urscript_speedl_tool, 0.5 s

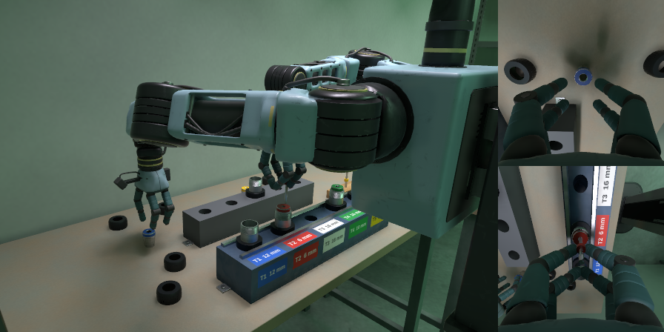R 77 286 773, 0 100 0, 67 0 -74, 6, tips 18 -11 131, 19 12 131, -19 5 128, -19 -6 128. L -232 416 849, 1 100 0, -67 1 74, 37, tips 18 27 131, 19 -27 131, -19 -26 131, -19 27 131. Base. Camera 490, 1 31 95, 100 -2 0

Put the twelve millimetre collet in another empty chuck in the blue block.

speedl(in_tool([-0.009, -0.001, 0.010, 0.00, 0.00, 0.00]), a=5) # right
rq_move(255) # right
set_thumb([0.000, 0.000, 0.000]) # right
set_index([0.000, 0.000, 0.000]) # right
set_middle([0.000, 0.000, 0.000]) # right
set_ring([0.000, 0.000, 0.000]) # right
speedl(in_tool([-0.006, 0.005, 0.049, -0.01, 0.00, 0.00]), a=5) # left
rq_move(169) # left
set_thumb([0.000, 0.000, 0.000]) # left
set_index([0.000, 0.000, 0.000]) # left
set_middle([0.000, 0.000, 0.000]) # left
set_ring([0.000, 0.000, 0.000]) # left
set_base([0.000, 0.000, 0.000])
